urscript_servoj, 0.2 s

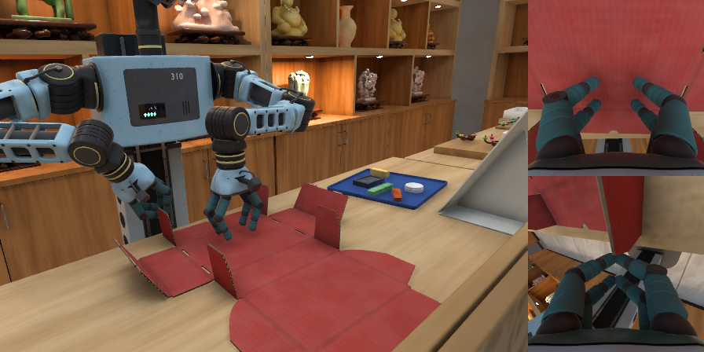R joints 53 71 -71 132 -78 63 -35, 298 -113 55, -21 57 -79, -13 -82 -56, 0, tips 19 -7 130, 19 5 130, -19 5 131, -19 -7 131. L joints 71 13 -80 87 -109 95 -18, 451 -8 29, 0 1 -100, 1 -100 -1, 44, tips 19 30 131, 19 -30 131, -19 -30 131, -19 30 131. Torso joints 615. Base. Camera 1047 -365 342, -77 57 -28, 60 80 -4
servoj([0.9307, 1.2398, -1.2408, 2.3094, -1.3597, 1.1075, -0.6118]) # right
rq_move(255) # right
set_thumb([0.019, -0.007, 0.130]) # right
set_index([0.019, 0.005, 0.130]) # right
set_middle([-0.019, 0.005, 0.131]) # right
set_ring([-0.019, -0.007, 0.131]) # right
servoj([1.2397, 0.2308, -1.4037, 1.5258, -1.8980, 1.6494, -0.3060]) # left
rq_move(155) # left
set_thumb([0.019, 0.030, 0.131]) # left
set_index([0.019, -0.030, 0.131]) # left
set_middle([-0.019, -0.030, 0.131]) # left
set_ring([-0.019, 0.030, 0.131]) # left
set_torso([0.615])
set_base([0.000, 0.000, 0.0000])

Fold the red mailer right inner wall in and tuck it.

servoj([0.9173, 1.2258, -1.2504, 2.2833, -1.3757, 1.0959, -0.6240]) # right
set_thumb([0.019, -0.006, 0.129]) # right
set_index([0.019, 0.004, 0.129]) # right
set_middle([-0.019, 0.001, 0.129]) # right
set_ring([-0.019, -0.004, 0.129]) # right
servoj([1.2074, 0.2348, -1.4257, 1.5125, -1.9273, 1.6016, -0.3172]) # left
